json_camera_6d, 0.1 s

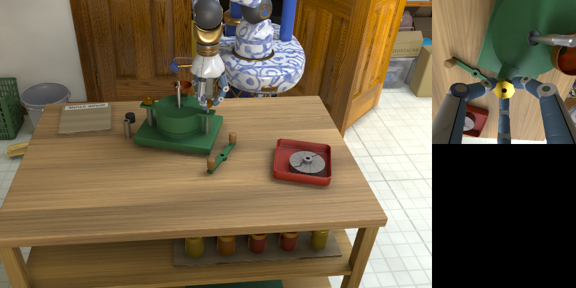R -24 -119 1222, -2 81 59, 34 -55 76, 26, tips 0 -20 146, 19 11 146, -18 11 146. Base. Camera 761, 2 -81 -59
{"arm": {"position": [-0.024, -0.119, 1.222], "rotation": [-0.939, -0.212, 0.269, 0.342, -0.546, 0.765], "gripper": 0.026, "thumb": [0.000, -0.020, 0.146], "index": [0.019, 0.011, 0.146], "middle": [-0.018, 0.011, 0.146]}, "base": [0.000, 0.000, 0.000]}

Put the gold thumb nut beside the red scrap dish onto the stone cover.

{"arm": {"position": [-0.024, -0.116, 1.224], "rotation": [-0.939, -0.212, 0.269, 0.342, -0.545, 0.765], "gripper": 0.011, "thumb": [0.000, 0.000, 0.136], "index": [-0.005, -0.007, 0.130], "middle": [0.007, -0.006, 0.130]}, "base": [0.000, 0.000, 0.000]}
